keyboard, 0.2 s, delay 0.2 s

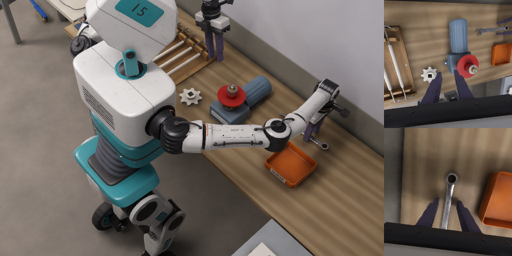R 495 1474 1088, -1 100 0, -71 -1 -71, 50. L 120 1264 1291, 14 96 -23, 69 -26 -68, 34. Base. Camera 1495, 2 80 60, 100 -2 0

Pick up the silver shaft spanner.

-
